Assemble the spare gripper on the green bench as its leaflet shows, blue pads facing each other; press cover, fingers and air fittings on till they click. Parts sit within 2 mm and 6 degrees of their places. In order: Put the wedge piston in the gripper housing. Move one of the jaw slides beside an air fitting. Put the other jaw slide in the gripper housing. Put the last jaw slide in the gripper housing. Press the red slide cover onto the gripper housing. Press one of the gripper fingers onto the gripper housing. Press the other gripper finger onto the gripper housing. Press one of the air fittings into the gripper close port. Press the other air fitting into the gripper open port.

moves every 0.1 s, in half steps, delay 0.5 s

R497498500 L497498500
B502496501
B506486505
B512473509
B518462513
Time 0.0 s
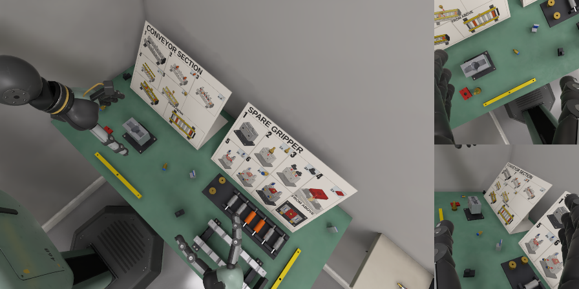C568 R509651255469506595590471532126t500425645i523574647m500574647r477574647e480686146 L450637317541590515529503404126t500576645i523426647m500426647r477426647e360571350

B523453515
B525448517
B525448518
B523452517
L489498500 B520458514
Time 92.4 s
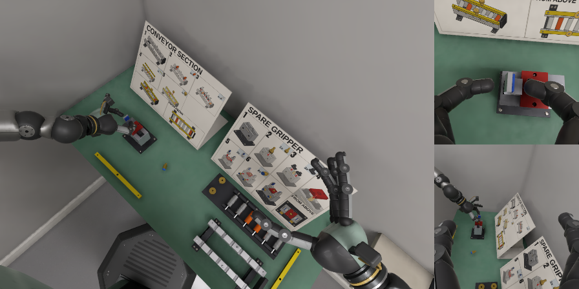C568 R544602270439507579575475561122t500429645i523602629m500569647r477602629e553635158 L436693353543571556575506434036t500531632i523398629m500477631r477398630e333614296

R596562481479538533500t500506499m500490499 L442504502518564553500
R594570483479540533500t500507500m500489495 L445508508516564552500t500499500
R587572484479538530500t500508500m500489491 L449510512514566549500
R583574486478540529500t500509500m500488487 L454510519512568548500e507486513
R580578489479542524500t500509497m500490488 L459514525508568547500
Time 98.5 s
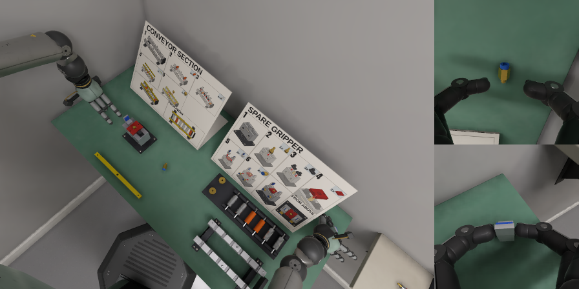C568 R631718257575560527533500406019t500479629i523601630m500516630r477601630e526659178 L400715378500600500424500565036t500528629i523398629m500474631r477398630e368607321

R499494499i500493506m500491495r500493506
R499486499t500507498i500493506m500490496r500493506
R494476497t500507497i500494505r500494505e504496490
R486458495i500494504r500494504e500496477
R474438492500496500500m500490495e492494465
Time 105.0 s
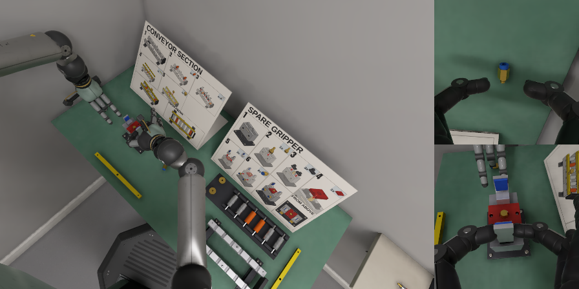C568 R449694341443559557570499571014t500481628i523582644m500513630r477582644e500660223 L400715378501600500424500565036t500528629i523398629m500474631r477398630e368606321

hold
R501498496
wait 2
R503502497t500507497i500501499m500487491r500501499
R503508497t500512494m500480486
R503510497t500514493m500477483
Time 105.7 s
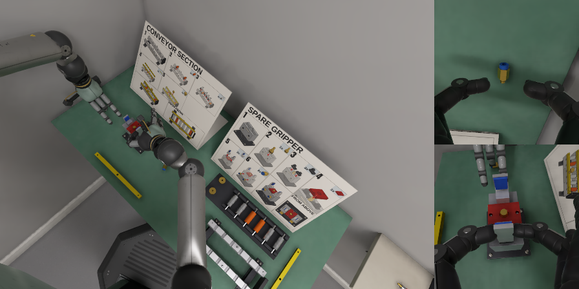C568 R449694341443559557570499571014t500481628i523582644m500513630r477582644e500660223 L400715378501600500424500565036t500528629i523398629m500474631r477398630e368606321

R501512496t500515492i500498501m500476483r500498501
R501516496i500497501r500497501
R501522496497500500500t500515493
R501522496i500497501r500497501
Rt500515492i500498501m500477485r500498501
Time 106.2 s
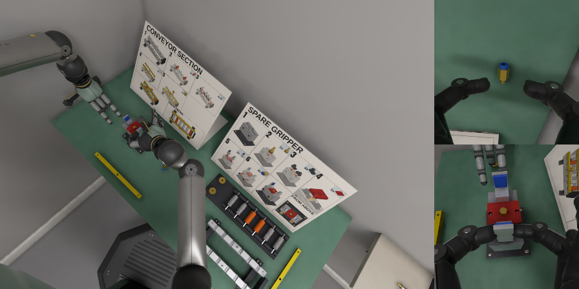C568 R449695341443558557570499571014t500481628i523582643m500512630r477582643e500660223 L400715378501600500424500565036t500528629i523398629m500474631r477398630e368606321

R501512496
R503506494
R501500496
R501498496
R501496496
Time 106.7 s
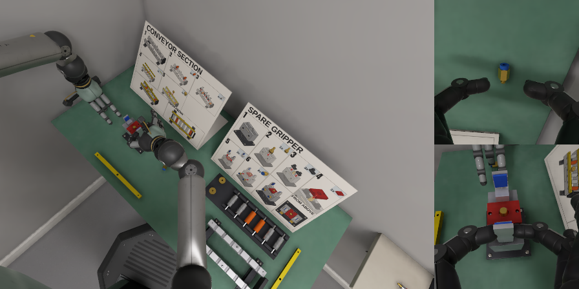C568 R449695341442558558570499571014t500481628i523579644m500513629r477579644e500660223 L400715377501600500424500565036t500528629i523398629m500474631r477398630e369606321

hold
hold
hold
R501500496t500508496m500487493
R501502496t500499500m500499500
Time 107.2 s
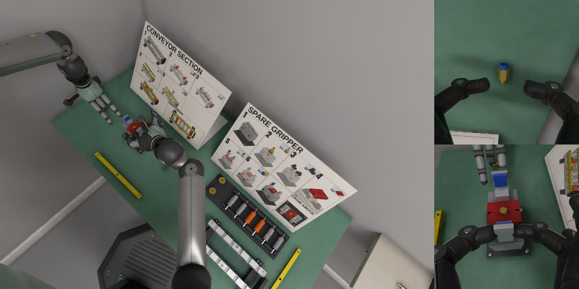C568 R449695341443559557570499571013t500482628i523578645m500513630r477578645e500660223 L400715378501600500424500565036t500528629i523398629m500474631r477398630e368607321

Rm500500501
Rt500499500m500501500
R501504499t500499500
Rt500499500m500501499
R500498497t500495500i500502499m500505499r500502499
Rt500492500i500513493m500510499r500513493
Ri500514492m500508500r500516491
Rt500497500i500516490m500505500r500516490
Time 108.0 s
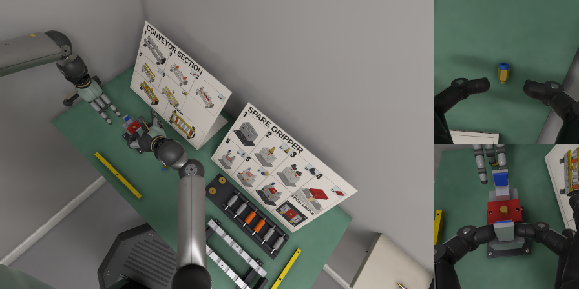C568 R449696341443559557570499571017t500480628i523578645m500515631r477578645e500660223 L400715378501600500424500565036t500528629i523398629m500474631r477398630e368606321

R503496497t500501501i500513491m500501501r500513491 L501500496t500499500m500502500
R504488496i500510492r500510492 L503510494t500495500m500505500
R510476490i500507494 L507522493
R524470473501500499500i500504496r500504497 L508526491500502500500m500505500
R544470454501500496500t500501500i500503498 L504524493t500497500m500505500
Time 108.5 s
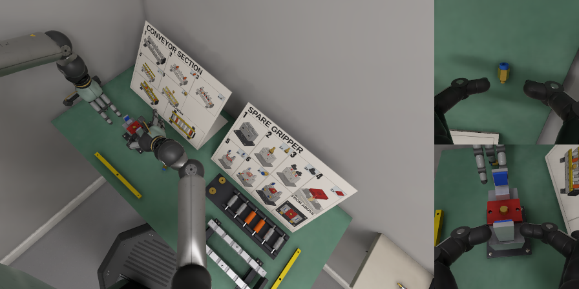C568 R449696341443559557570499571032t500473628i523591638m500523630r477592638e500660223 L400715378501600500424500565036t500528629i523398629m500474631r477398630e368606321

R564480434500504489500 L503518494m500505500
R579492421498506482500 L501510496t500497500m500505500
R585498415498506479500 L501502496t500497500m500505500
R585502415500508477500 Lt500496500m500505500
R585504415500510475500 Lt500496500m500505500
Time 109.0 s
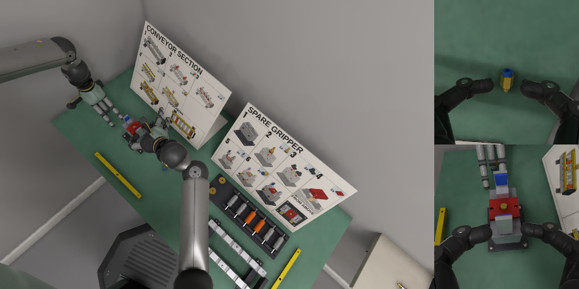C568 R453691337443559557570498571030t500475629i523601630m500523631r477602630e501661221 L401720377501600500424501565026t500524629i523398629m500479631r477398630e371609321

R583506417501508473500 L500498497t500496499m500505500
R586508417500510472500 Lt500496499m500505500
R586508414500510472500 Lt500495499m500505500
R583506417501510473500 Lt500500499m500501500
R583508417501510473500 Lt500498498i500502502m500505497r500501501
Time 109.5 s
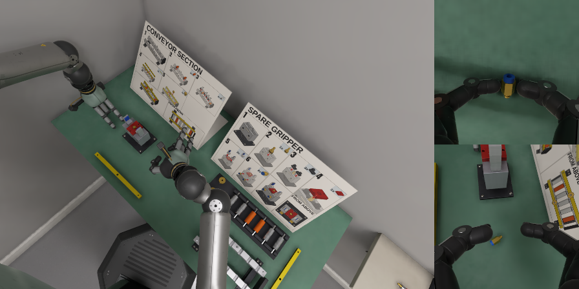C568 R477690313462570561574483565030t500475629i523603629m500523631r477603629e512664196 L401723377501600500424501565015t500519629i523398629m500487631r477398630e373611321

R583508417502510475500 L500496497t500496498i500503503m500507496r500502502
R584508419501508476500 L500494497i500504504
R577508427501508479500 L500488494r500502502
R564508437501506484500 L498482490t500495498i500501501m500507496r500502502
R543504455501504490500 L495470476507500498500t500494497i500501500m500509495r500502502
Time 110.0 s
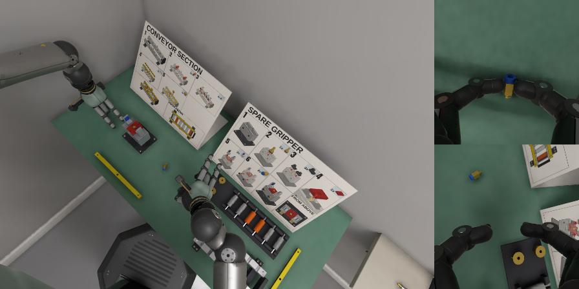C568 R502692291487576563572464559030t500475629i523602629m500523631r477603629e521658168 L401723377501600500424501565009t500517629i523398629m500490631r477398630e373611321

R526502473 L492460459514500494500
R512500484500502497500 L489460439518500490500t500493497i500501501m500510494r500502501e380486454
Re506498500 L492464428521502487500i500504503m500511494
L497466419522502485500
L507466407518502484500t500492496i500503502m500513493r500499499
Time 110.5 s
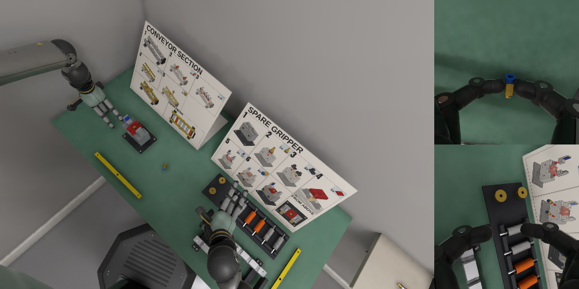C568 R520694273502577564569452554030t500476629i523602629m500523631r477603629e526647148 L401720375501600501424500565008t500517629i523401633m500491631r477400632e370610321

L517468394514502486500t500492495i500503502m500513492
L531474391504502487500t500491495i500503502m500514491r500497498
L545480399496504490500
L564488414489504495500t500490494i500503502m500516490r500498498
L582494429482504496500
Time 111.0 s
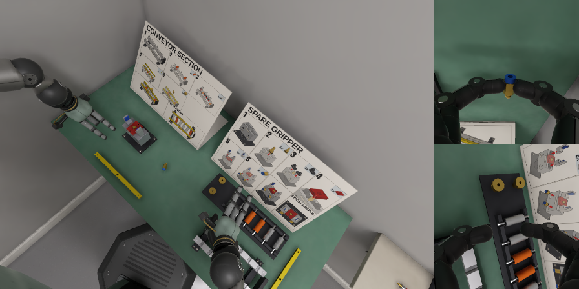C568 R522694271505576564568451554030t500476629i523602629m500523631r477603629e527643144 L400710358510598520424495565008t500516629i523406636m500491631r477407637e340604308

L598500453473504499500t500489494i500503502m500517489e574534553
R501500499 L601504479465504502500t500489493m500518488r500504502
L593508501462506505500t500488493i500503502m500518487r500506504
L579512513466504506500m500519487r500507504e611520552
L554510516479502505500e584506537
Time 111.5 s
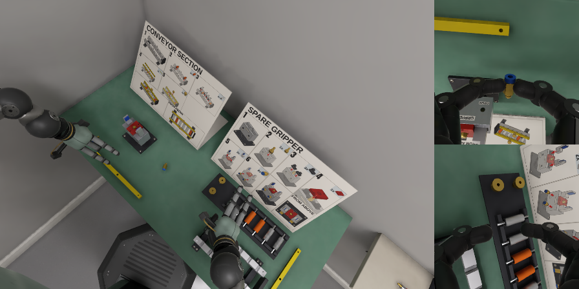C568 R522694271505576564569451554030t500475629i523602629m500523631r477603629e527644145 L415705330520597516426504567008t500516629i523409638m500491631r477406636e334604303

L527506512490502502500t500487492i500502501m500520486r500504502
Lt500486491i500502501m500521485
hold
L499498499i500502501m500522484r500502502
Lt500485490i500502501m500523483r500502502
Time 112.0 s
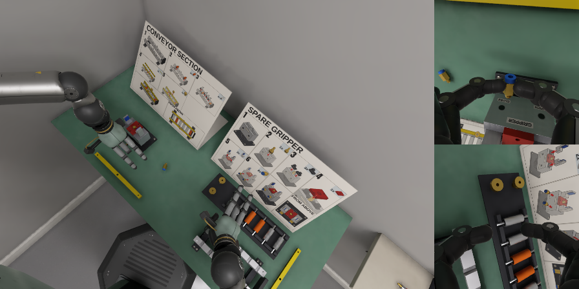C568 R523695271505577564569451554030t500476629i523602629m500523631r477603629e527644145 L437707329517598487428521566007t500516630i523412640m500491631r477412639e357610316

hold
Lt500484489i500503501m500524481r500503501
R499500499
hold
Lt500483488i500502501m500525479r500502501
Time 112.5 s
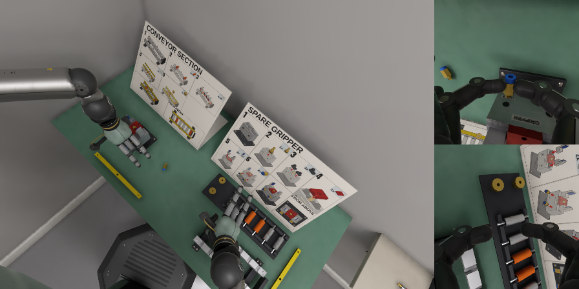C568 R522695271505576564569451554030t500475629i523602629m500523631r477603629e527644144 L439708330517597485429523566007t500516630i523415642m500491631r477415642e363610318

hold
R499500499 Lt500482488i500502502m500526478r500502501
hold
L501502499t500482487i500502501m500527477r500502501
L507504501501498501500
L509504503
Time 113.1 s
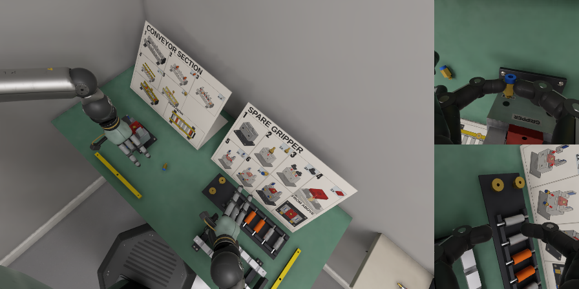C568 R522695271505576564569451554030t500476629i523602629m500523631r477603629e527644145 L439708330517597485429523566007t500516629i523419643m500491631r477418643e363610318

L507500504
L506498506
L506498506i500501500r500501501
L506498506
L504498504
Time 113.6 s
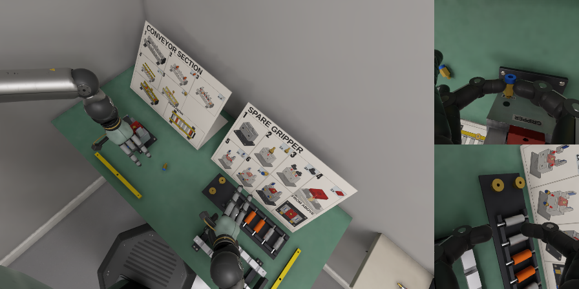C568 R522695271505576564569451554030t500476629i523602629m500523631r477603629e527644145 L440709330517597485428522566007t500516630i523421645m500491631r477421644e363611318

L504498504
L504498504
L504498504
hold
hold
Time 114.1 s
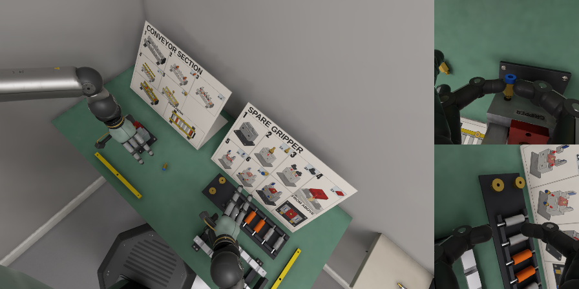C568 R522695271505576564569451554030t500476629i523602629m500523631r477603629e527644145 L442709332516598485428522566007t500516629i523422645m500491631r477422645e366611319

L506498506
L510498510
L513498515
L516498518
L517498520
L519498521
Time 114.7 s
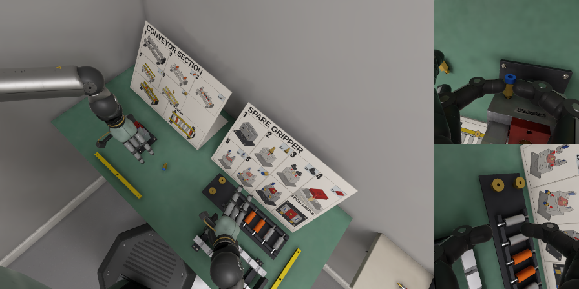C568 R522695271505576564569451554030t500476629i523602629m500523631r477603629e527644145 L442709333516598485428522566007t500516629i523422645m500491631r477422645e367611319

L514498517
hold
L510498513
L506498506
L500498500
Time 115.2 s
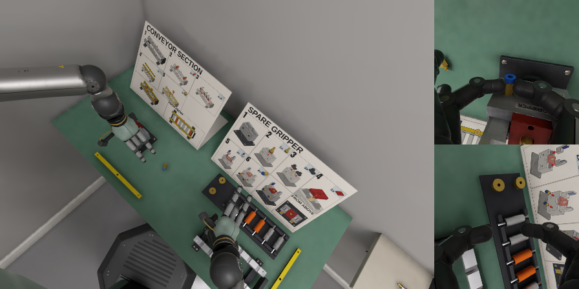C568 R522695271505576564568451554030t500475629i523602629m500523631r477603629e527644145 L443709334516598485428522566007t500516629i523422645m500491631r477422645e370611320

L497498497
L497498494
hold
hold
L500498497t500490494m500516490
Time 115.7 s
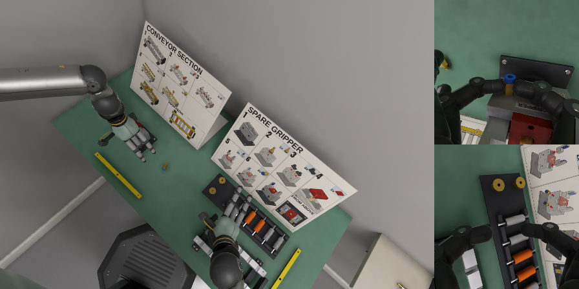C568 R522695271505576564569451554030t500476629i523602629m500523631r477603629e527644145 L443709334516598485428522566007t500516629i523422645m500491631r477422645e369611319

L500498500t500500499m500501500
Lt500501500m500499500
L500500500t500501500
Lt500501500m500499500
Lt500502500i500498499m500499500r500498499
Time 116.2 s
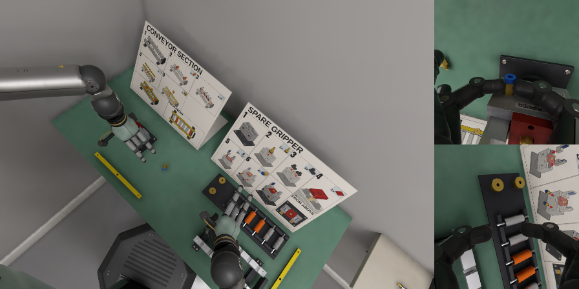C568 R522695271505577564569451554030t500475629i523602629m500523631r477603629e527644145 L443709334516598485428522566007t500516629i523422645m500491631r477422645e368611319

Lt500506500i500497499m500494500r500497499
Lt500509501i500488494m500488500r500487493
Lt500509501i500486492m500489499r500483489
Lt500507500i500484490m500494499r500484490
Li500486490m500499500r500487490
L497498494t500505500i500489492m500499500r500491493
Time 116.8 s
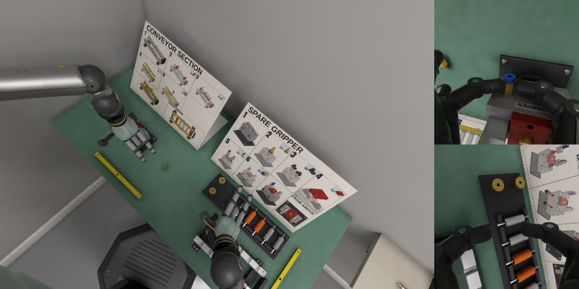C568 R522695271504576564569451554030t500476629i523602629m500523631r477603629e527644145 L443709334516598485428522566012t500518629i523421644m500489631r477421645e368611319

L488498486t500505500m500496500
L478496473t500503500m500495500
L467488454501504499500t500500499r500499499
L465484438507520496500t500498500i500499499
L473484430518550493500
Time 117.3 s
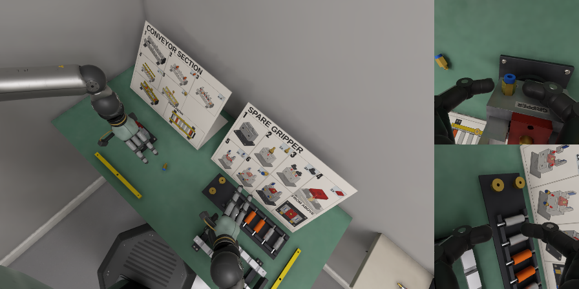C568 R522695271505576564569451554030t500476629i523602629m500523631r477603629e527644145 L443709334516598485428522566030t500527629i523403633m500479630r477402633e368611319

L485488430525574491500
L499492435524582493500
L515496442524584495500e511498505
L527498451523586500500
L538500464520586503500
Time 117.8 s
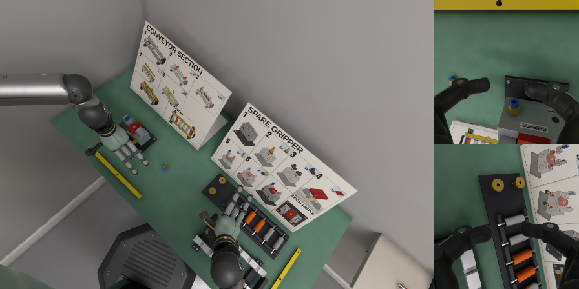C568 R522695271504576564569451554030t500476629i523602629m500523631r477603629e527644145 L436707323517598488437520575037t500529628i523398629m500475631r477398630e359610316

L546504478518586504500
L551506491517586505500
L551506499516586507500
L552508506514586508500e582492521
L553510512510586510500
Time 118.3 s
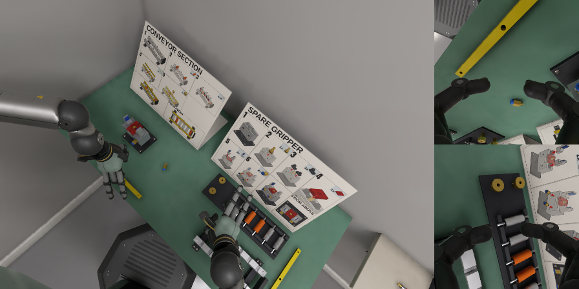C568 R522695271505576564569451554030t500476629i523602629m500523631r477603629e527644145 L440705308515599498511500599036t500528629i523397629m500474631r477398629e358610316

L553510515507588513500
R499498499 L553512520504588513500
L553514523502582513500
L548516522499572513500
L540518519499558510500
